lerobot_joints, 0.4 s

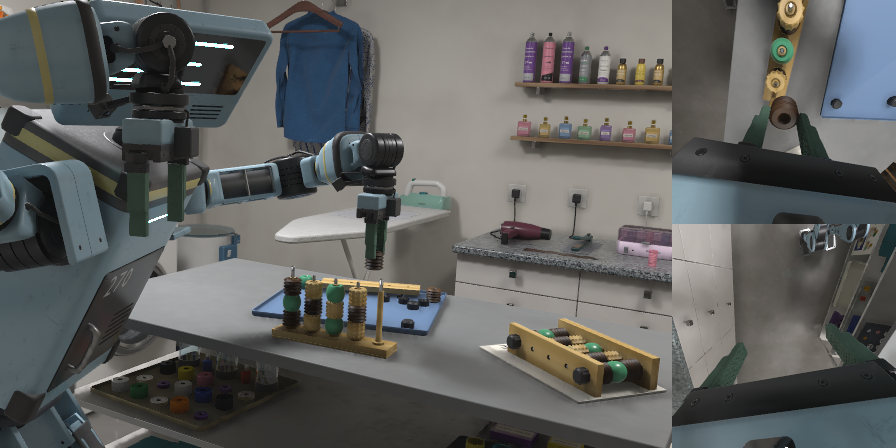R joints 40 122 19 118 134 -100 34, 308 -379 1193, 0 0 -100, 0 100 0, 110. L joints 122 48 -78 95 96 -106 32, 523 274 1047, 0 0 -100, 30 95 0, 38. Torso joints 406. Base. Camera 645 -1252 1338, -13 98 -15, 99 14 4
{"right_j1.pos": 40.0, "right_j2.pos": 122.4, "right_j3.pos": 18.6, "right_j4.pos": 118.0, "right_j5.pos": 134.3, "right_j6.pos": -100.4, "right_j7.pos": 33.8, "right_grip.pos": 100, "left_j1.pos": 122.5, "left_j2.pos": 47.5, "left_j3.pos": -78.0, "left_j4.pos": 95.5, "left_j5.pos": 95.9, "left_j6.pos": -105.8, "left_j7.pos": 31.8, "left_grip.pos": 35, "t1.pos": 405.9, "forward.pos": 0.0, "left.pos": 0.0, "turn_left.pos": 0.0}

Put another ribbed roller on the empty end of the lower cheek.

{"right_j1.pos": 39.9, "right_j2.pos": 122.4, "right_j3.pos": 18.6, "right_j4.pos": 118.2, "right_j5.pos": 134.2, "right_j6.pos": -100.3, "right_j7.pos": 33.9, "right_grip.pos": 100, "left_j1.pos": 124.8, "left_j2.pos": 42.4, "left_j3.pos": -82.1, "left_j4.pos": 90.9, "left_j5.pos": 96.5, "left_j6.pos": -103.0, "left_j7.pos": 32.4, "left_grip.pos": 23, "t1.pos": 406.8, "forward.pos": -0.1, "left.pos": 0.1, "turn_left.pos": 0.0}
